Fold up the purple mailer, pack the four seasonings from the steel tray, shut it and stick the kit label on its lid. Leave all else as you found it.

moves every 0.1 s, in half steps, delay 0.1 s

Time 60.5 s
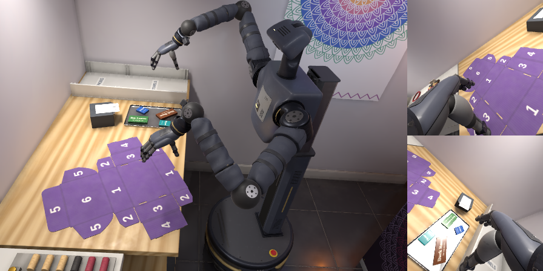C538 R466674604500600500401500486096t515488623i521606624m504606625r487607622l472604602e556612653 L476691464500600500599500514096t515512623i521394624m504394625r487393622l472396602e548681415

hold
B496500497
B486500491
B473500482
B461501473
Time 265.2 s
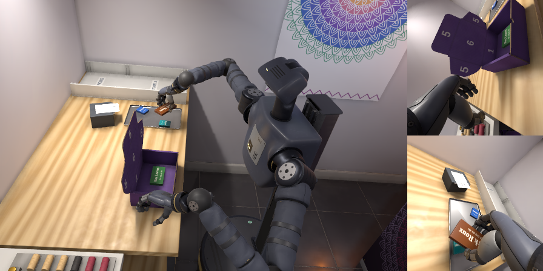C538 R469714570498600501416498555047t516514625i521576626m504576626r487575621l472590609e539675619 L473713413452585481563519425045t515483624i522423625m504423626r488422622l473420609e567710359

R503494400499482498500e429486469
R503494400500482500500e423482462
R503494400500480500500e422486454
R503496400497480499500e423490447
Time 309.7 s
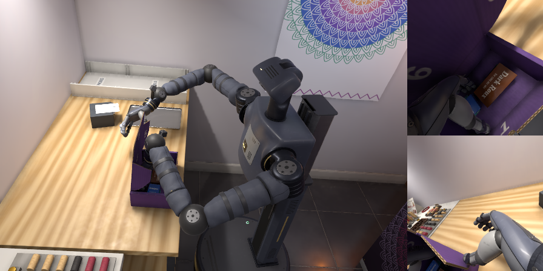C538 R444710516509547412400505492067t514507625i521590626m504589625r487588621l472586610e524681613 L471735470545589490587454480089t515506625i521402626m504401625r487400622l472400605e509699401

R534484473499504503500t501501500i500496500m500495500r500495500l500497499
R526482466t502501500i500496500m500495500r500495500l500497500 Lm501496501
R515478460499498498500t502502500i500496500m500495500r500495500l500496500 Li500494499
R504478456500494496500t503502500i500496500m500495500r500495500l500495500 Lm501495500
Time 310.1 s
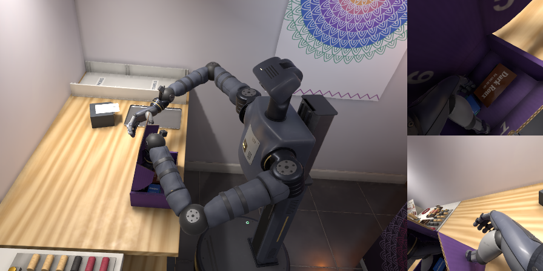C538 R450706511507547412400503494056t511513624i521586626m504583625r487582621l473583609e525679614 L471735470544589490587454480089t515506625i520400625m504402626r487400622l472400605e509699401

R496478458500492496500t504503500i500496500m500495500r500495500
R492482459500492496500t504503500i500496500m500495500r500495500l500496500e465490481
R489484466t504504500i500495500m500495500r500495500l500495500 Li501495498
R488486473499498498500i500495500m500495500r500495500
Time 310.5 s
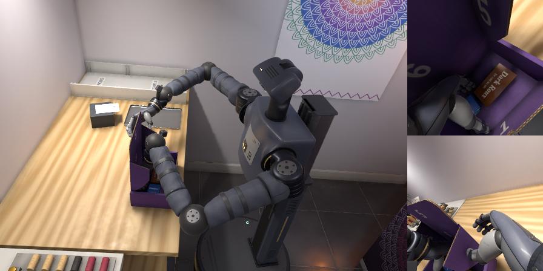C538 R450702503513547413401506488047t511517624i521581626m504577625r487576621l473577609e519678611 L471735470544589490587454480090t515506625i520400626m504401626r487400622l472400605e509699401

R489488476499500498500t504500500i500495500m500495500r500495500l500496500 Lm501495500
R488490479500502500500t504498501i500494500m500495500r500495500l500495500 Lm501494499
R490492483501504502500i500494500m500495500r500495500l500495500
R492494486499506503500t503500500i500494500m500495500r500495500l500495500
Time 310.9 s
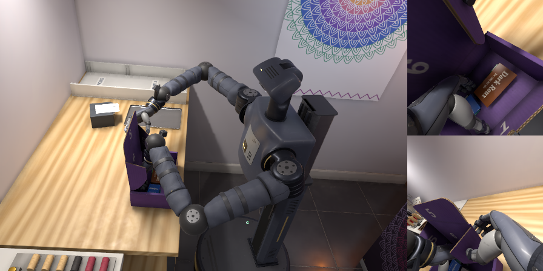C538 R449699499513547413401506488042t512515624i521574626m504571625r487569621l473571609e515677608 L471735470545589490587454480090t515506625i521400625m504401625r487400622l472400605e509700401

R492496488499508503500i500494500m500495500r500495500l500495500
R493496490501508502500i500494500m500495500r500495500l500495500 Li501497499
R491496491501506502500i500494500m500495500r500495500l500495500 Lm500495500
R492496493499506503500i500494500m500495500r500495500l500495500
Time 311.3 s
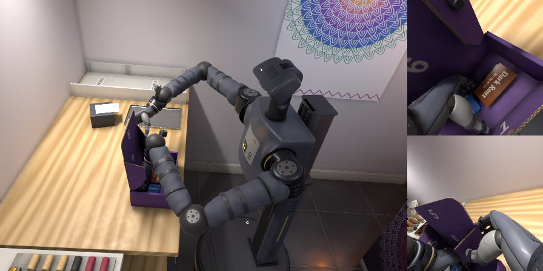C538 R448698497508547412400504493035t513515624i521566626m504564625r487563621l472564609e514676607 L471735470545589490587454480091t515506625i521400625m505400625r487400622l472400605e509700401

R493498494499506503500i500494500m500495500r500495500l500495500
R495500494501504502500i500494499m500495500r500495500l500495500
R495502494501502502500i500493499m500495500r500495500l500495500 Li501497500
Rm500495500r500495500l500494500 Li501498500
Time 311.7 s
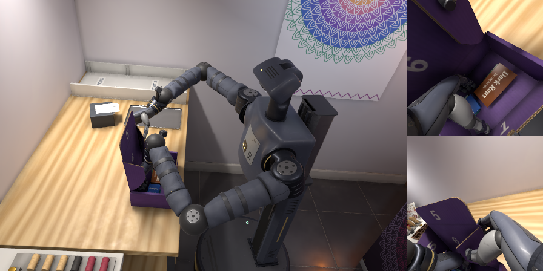C538 R447698496504547412400502496027t513515624i521557625m504557625r487556622l472557609e513677606 L471735470545589490587454480090t515506625i521400625m505400625r487400622l472400605e509700401

R494502496500502500500i500499500m500495500r500495500
Rt502505500m500497500 Lm499496500
R497502497500502500500t503519498i500494498m500498498
Rt504532493i499487495m500495496
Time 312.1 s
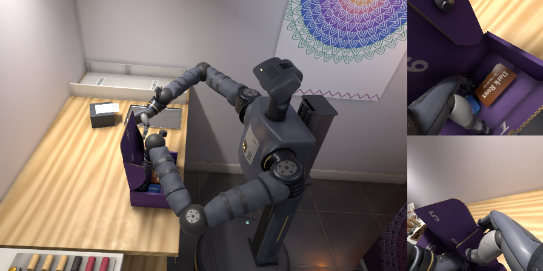C538 R447698496503547412400502498020t514518624i521555625m504553625r487551622l472553609e513677606 L471735470545589490587454480090t515506625i521400625m504401625r487400622l472400605e509700401

Rt504538488i499483492m501491495r501494497
Rt502526490i499484492m501494497r501495498 Li501498500
Rt501523492i498480492m501490497l500496500
Rt500516495i497484494m500492498r500498499
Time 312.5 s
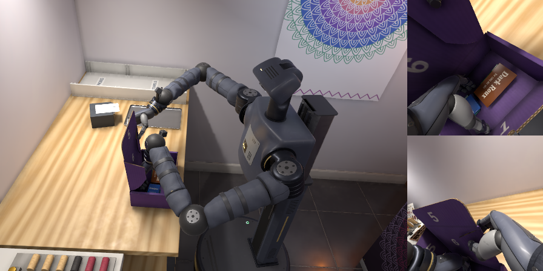C538 R447698495503547412400502498003t516532622i521550624m505550623r488549621l472552609e513677606 L471735470545589490587454479090t515506625i521400626m504401625r487400622l472400605e509700401

R498502501 L504508500498500495500t500496500i501502500m499502501r500503500
R502506499t501519494r500499500 L509474511498498501500t500492500i500508500m500505500r500505500l500504502
R504508500t500522492 L514432522500496509500t500491501i500504501m500503500e487460506
R507508501t500526490i496486492m501494496 L515404524500496515500t500479501i500510501m500507500r500505500l500505502e482422499
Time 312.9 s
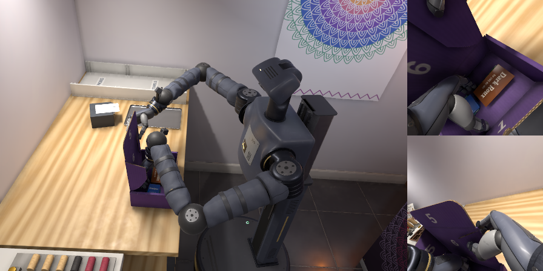C538 R447698496503547412400502498003t516530623i524548624m504547624r488548621l472549609e513677606 L472731471543590490588456481080t515499625i521406626m504404626r487404622l472402606e508699401

R504508500500502500500t500529488i495484491m501493495r501498499 L517400518501496513500t501465497i500518500m500511499r500505500l500505502e485398491
Rt500530488i496483491m500491495 L521404512502494510500t500503499i500499499m500505500l500502501e493402490
Rt501532487i497479490m500488495e501494502 L523406507502494510500i500496499m500501500l500502501e500412491
L525408502502496510500i500494499e505414491
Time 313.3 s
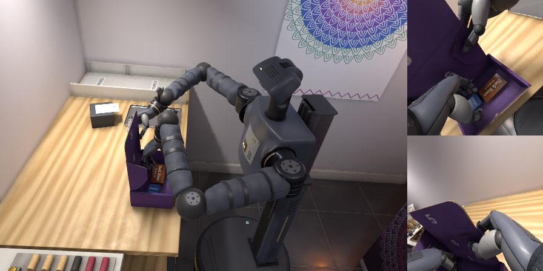C538 R447698495502546411400501499002t515530623i521548625m502548624r488548621l472549609e513677607 L476707475533594493593467484063t515489625i521411626m504411625r487409622l472407608e505675400

L524408500502496508500e510414493
L514404502502496508500e514410498
L502404504502496510500e517416503
Rt501533486m502488493 L488402503504496509500e515430509
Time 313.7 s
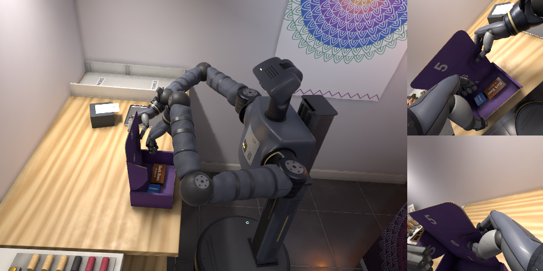C538 R447698496502546411400501499002t515530624i521547624m503547625r488547621l472549609e513677607 L479686476526597495596474487070t515496625i521411626m504411625r487410622l472408608e508656399

L479404503504496509500
L469408503503494512500
L458416504503494512500e514444522
L434438504504496514500e514450522
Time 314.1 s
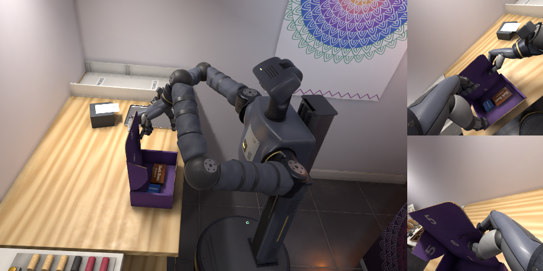C538 R447698496502546411400501499002t515530624i521547624m505547625r488547621l472549609e513677607 L474668477519598498598481489070t515496625i521411626m504411625r487410622l472408608e510647402

Rt500533486i497481490r500499500 L410464506504496514500e503474530
L397488505504494514500
L392502505502494514500
L395508506501496513500
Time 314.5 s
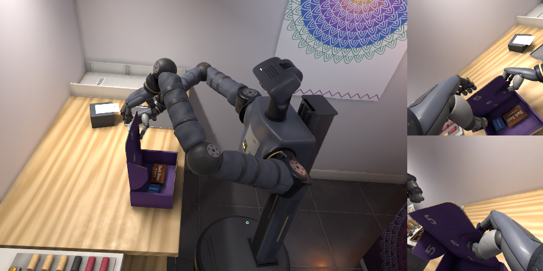C538 R447698496502546411400501499002t515530624i521547624m505547625r488548621l472549609e513677607 L455661478509600502599491493070t515496625i521411626m504411625r487410622l472408608e511641408

L400508506502496510500
Rt499533486m500487492 L404514507501494506500
R500510500501500497500 L416524508499494503500e492502563
R498510501500500487500 L449552508498496495500e493506543
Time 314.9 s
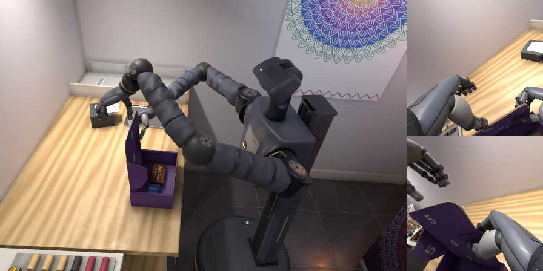C538 R447698496502546411400501499002t515530624i521547624m505547625r488548621l472549609e513677607 L433662479504600502600496496070t515496625i521411626m504411625r487410622l472408608e507643420

R497512499503500477500 L492570506495498489500e492518510
R500512500502500471500 L534550502497498497500
R504512500501500469500i498483491m501486491r500498499 L565514499498498510500
R511510499502500479500i498484492l501498499 L584502497500500513500
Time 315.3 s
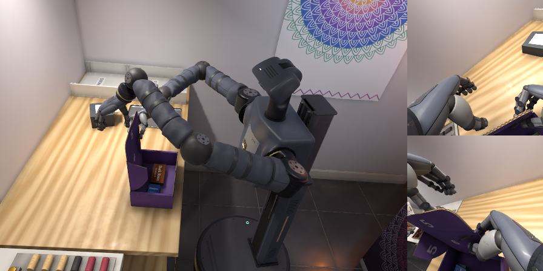C538 R447698496511545411402520498003t513528624i521544623m504546625r488549622l472550610e512675605 L437672480505600500600495499070t515495625i521411626m504411625r487410622l472408608e507644418

R513510500501500493500t502536485i498487493 L590514499500500509500
R509510500500500500500i499491495m501488492 L579530499501502506500e514498445
R503510501i499494497 L566542500500502504500t499505499
R501510502500502500500t505540484i499496498m501489493 L551550501500500504500t499509499
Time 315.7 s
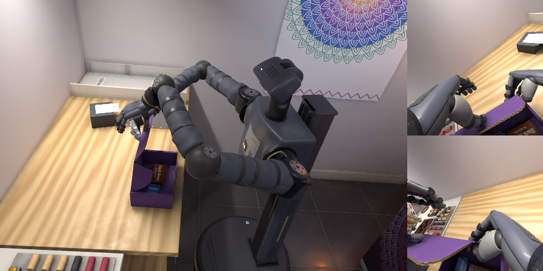C538 R451698495512545412402521497003t511524624i520540621m504545624r488549622l473551610e513675606 L454676480498600500600502499061t516487625i521411626m504411625r487410622l472408608e510644405

R503510503500502500500i499497498l500497499 L536554501500500504500t499512499e496530478
R505510502500502500500t506540484i499498499 L522550501499502503500t499515500e495528485
R504512500500502500500 L512544501499502503500t499514499
R507512501499502498500t506540484i499495498m501488492 L503536501499500503500t499510499
